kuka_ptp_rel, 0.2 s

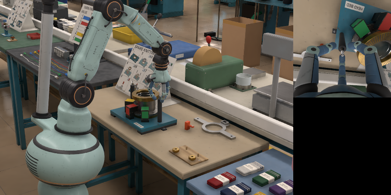R joints 3 12 113 2 47 -74, 413 -20 157, -1 2 -100, 35 94 2, 35, tips 0 -26 147, 23 13 146, -22 13 146. Torso joints 260. Base. Camera -891 -1615 937, 57 74 -35, 79 -61 0

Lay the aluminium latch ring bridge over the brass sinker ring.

PTP_REL {A1 1.05, A2 -2.39, A3 -2.68, A4 0.33, A5 5.39, A6 -2.09}
GRIP(64.2)
SET_thumb({thumb_x 0.0, thumb_y -19.0, thumb_z -0.1})
SET_index({index_x 16.3, index_y 9.0, index_z 1.0})
SET_middle({middle_x -15.9, middle_y 9.0, middle_z 1.1})
